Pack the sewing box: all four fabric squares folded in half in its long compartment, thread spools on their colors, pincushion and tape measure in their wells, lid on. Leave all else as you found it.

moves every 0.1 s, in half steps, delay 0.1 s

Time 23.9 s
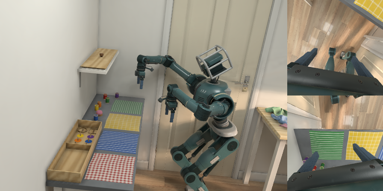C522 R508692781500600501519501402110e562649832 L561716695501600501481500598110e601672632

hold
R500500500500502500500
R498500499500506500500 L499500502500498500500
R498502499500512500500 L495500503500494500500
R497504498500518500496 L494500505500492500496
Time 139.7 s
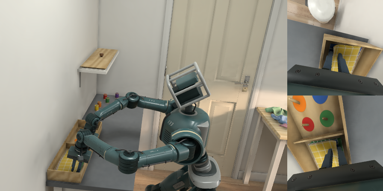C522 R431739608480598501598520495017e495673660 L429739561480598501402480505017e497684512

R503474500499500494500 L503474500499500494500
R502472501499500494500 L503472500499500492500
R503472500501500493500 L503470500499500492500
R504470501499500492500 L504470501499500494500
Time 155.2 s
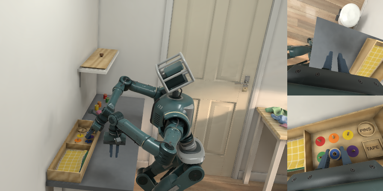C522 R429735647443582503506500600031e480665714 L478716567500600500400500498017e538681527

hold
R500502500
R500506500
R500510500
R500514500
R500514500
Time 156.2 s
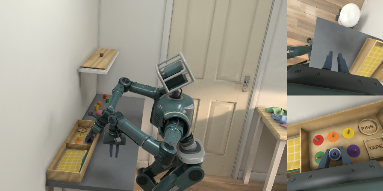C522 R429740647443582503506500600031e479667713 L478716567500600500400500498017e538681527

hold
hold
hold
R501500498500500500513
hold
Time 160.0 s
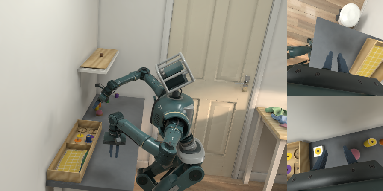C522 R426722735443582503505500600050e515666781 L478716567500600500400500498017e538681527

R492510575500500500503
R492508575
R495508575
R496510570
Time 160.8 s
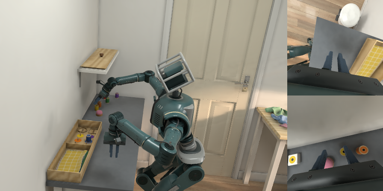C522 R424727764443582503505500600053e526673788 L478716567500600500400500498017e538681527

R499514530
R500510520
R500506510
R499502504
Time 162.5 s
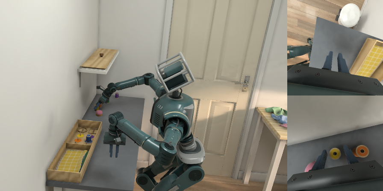C522 R424741769443582503505500600053e525678788 L478716567500600500400500498017e538680527

hold
hold
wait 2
R499500502500500500460
R499500502500500500460
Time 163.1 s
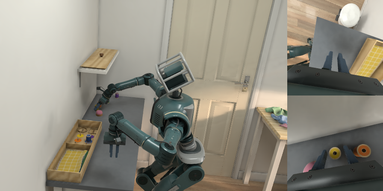C522 R424742768443582503505500600053e525678788 L478716567500600500400500498017e538680527

R500500500500500500460
R501500498500500500460
hold
hold
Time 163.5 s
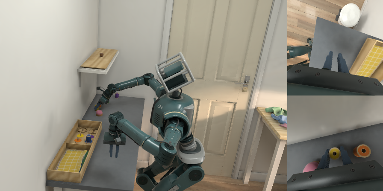C522 R424742768443582503505500600031e525678788 L478716567500600500400500498017e538680527

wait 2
R500496500
R500490500
R500482500
R500474500
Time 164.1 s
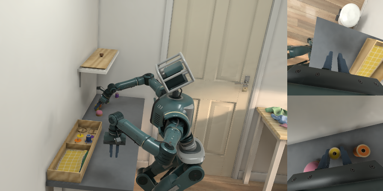C522 R424740769443582503505500600031e526678788 L478716567500600500400500498017e538680527

R500466500
R500460497
R498452486
R496450469
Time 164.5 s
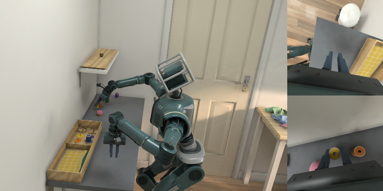C522 R424732768443582503505500600031e526676788 L478716567500600500400500498017e538680527

R493456451
R491468440
R491480437e472478483
R492490438e472480483
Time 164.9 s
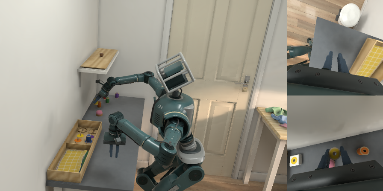C522 R423724757443582503505500600031e522672786 L478716567500600500400500498017e538681527

R492492435e469482481
R493494434e468486480
R492494433e466484476
R491494430e463484473
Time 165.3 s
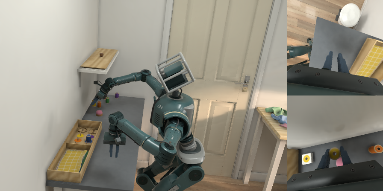C522 R421722743443582503505500600031e515669781 L478716567500600500400500498017e538681527

R490494429e461482469
R491496427e460482466
R491498427e460486464
R492496425e460486461
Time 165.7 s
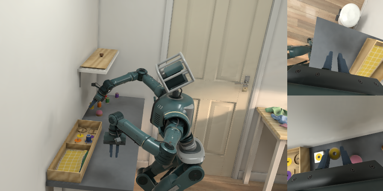C522 R419721727443582503505500600031e506665773 L478716567500600500400500498017e538680527

R491496427e462488460
R491496427e462486455
R491498424
R491496424
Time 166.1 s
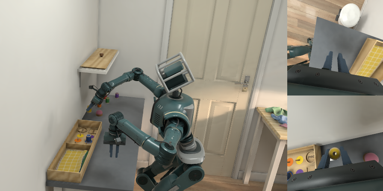C522 R418720711443582503505500600031e497662763 L478716567500600500400500498017e538681527

R491498427
R491500427
R491500427
R492498425
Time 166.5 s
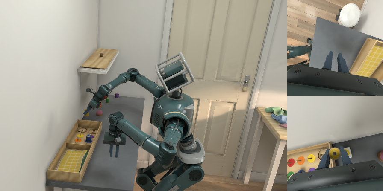C522 R416720695443582503505500600031e490661751 L478716567500600500400500498017e538681527

R493498428e474490439
R491500430
R491502427
R492510425
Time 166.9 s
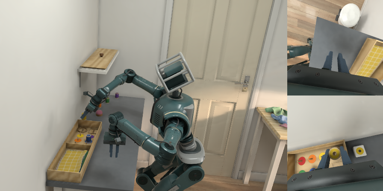C522 R414720679443582503505500600031e484661738 L478716567500600500400500498017e538680527

R491516430
R494524437
R495528458
R496528479
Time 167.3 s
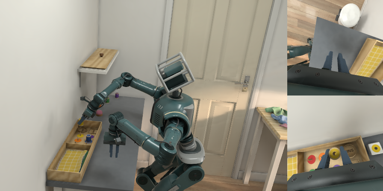C522 R413724664443582503505500600031e481664726 L478716567500600500400500498017e538680527

R498526493
R501526498
R500520500
R500512500
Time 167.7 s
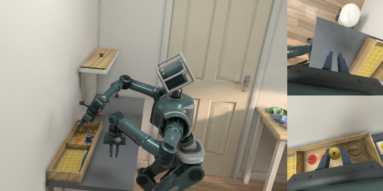C522 R413730662443582503505500600031e480667724 L478716567500600500400500498017e538680527

R500506500
hold
hold
hold
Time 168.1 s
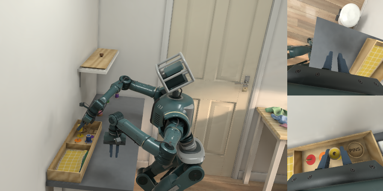C522 R413731662443582503505500600031e480667724 L478716567500600500400500498017e538680527

R502500501
R500502503
R500506503
R502510501
R502510501
R502510501
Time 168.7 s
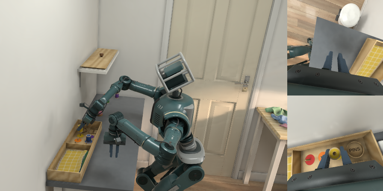C522 R413733663443582503505500600031e480668725 L478716567500600500400500498017e538680527

R501510498
R501510498
R500508500
R500506500
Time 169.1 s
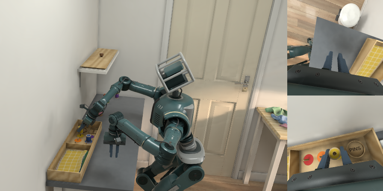C522 R413735663443582503505500600031e479669725 L478716567500600500400500498017e538680527

hold
hold
hold
R500502500
R500506500
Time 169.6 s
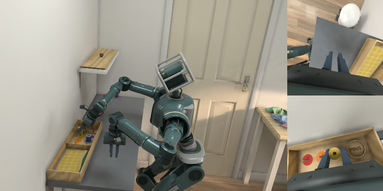C522 R413736663443582503505500600031e479670725 L478716567500600500400500498017e538680527

R500510500
R500514500
R500514500
R500514500
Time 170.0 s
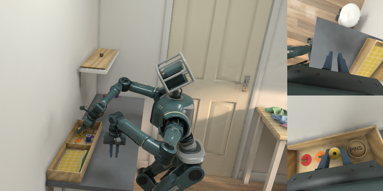C522 R413738663443582503505500600031e479671724 L478716567500600500400500498017e538680527

R500510500
R499508502
hold
hold
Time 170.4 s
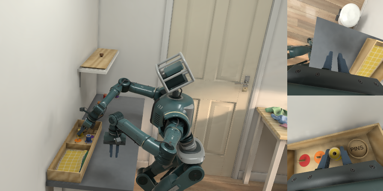C522 R413740663443582503505500600031e479672724 L478716567500600500400500498017e538680527

R500500500
hold
R500500500500500500513
hold
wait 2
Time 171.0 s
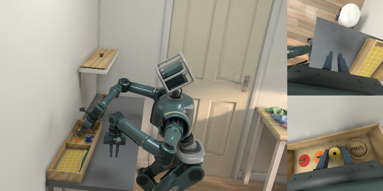C522 R413740663443582503505500600044e479672724 L478716567500600500400500498017e538680527

hold
hold
R500496500
R500490500
R500478500
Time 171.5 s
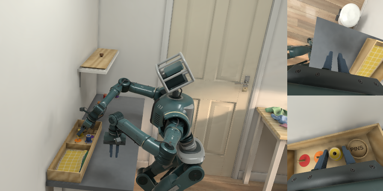C522 R413739663443582503505500600044e479672724 L478716567500600500400500498017e538680527

R500470500e504480501
R500464500e506474499
R503458502
R504454521
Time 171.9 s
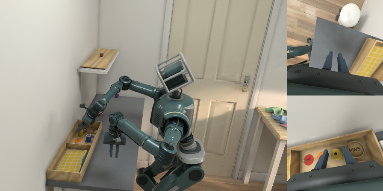C522 R413731663443582503505500600044e480667725 L478716567500600500400500498017e538681527

R505452542
R507462559
R508474567
R509486570
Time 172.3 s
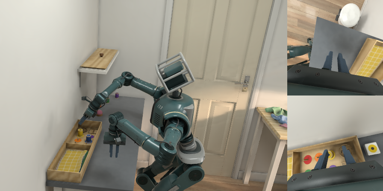C522 R415723675443582503505500600044e484662737 L478716567500600500400500498017e538681527

R512492573
R515496572
R515496575e532494563
R515496578e536494561
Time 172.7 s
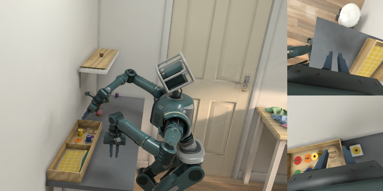C522 R417722691443582503505500600044e490661751 L478716567500600500400500498017e538680527

R515496578
R516496581
R516498581500500500503
R514498582
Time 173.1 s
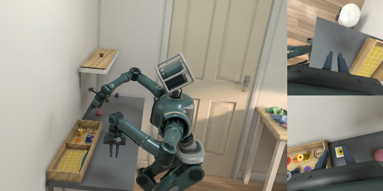C522 R420721709443582503505500600047e499662765 L478716567500600500400500498017e538681527

R511500580
R510500579e544510544
R508500577e543508539
R507500576e543510536
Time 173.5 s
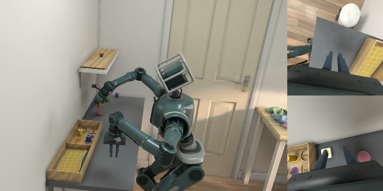C522 R422720726443582503505500600047e508665775 L478716567500600500400500498017e538680527

R507502579500502500503
R505502578
R506504581
R505506578
